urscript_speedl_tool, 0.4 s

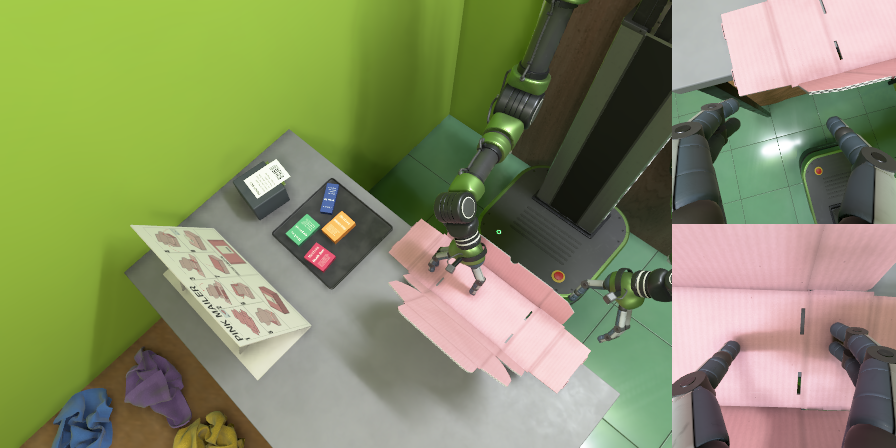R 159 1284 447, -22 95 -23, -79 -3 61, 100, tips 0 -59 146, 12 58 147, -12 58 146. L 468 1264 329, -46 84 -29, -43 7 90, 97, tips 0 57 146, 12 -56 147, -12 -57 147. Base. Camera 1304, -10 90 43, 99 12 0

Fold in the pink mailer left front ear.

speedl(in_tool([0.000, 0.000, 0.000, 0.00, 0.00, 0.00]), a=5) # right
rq_move(46) # right
set_thumb([0.000, 0.000, 0.000]) # right
set_index([0.000, 0.000, 0.000]) # right
set_middle([0.000, 0.000, 0.000]) # right
speedl(in_tool([0.002, -0.001, 0.006, 0.00, 0.00, 0.00]), a=5) # left
rq_move(58) # left
set_thumb([0.000, 0.000, 0.000]) # left
set_index([0.000, 0.000, 0.000]) # left
set_middle([0.000, 0.000, 0.000]) # left
set_base([0.000, 0.000, 0.000])
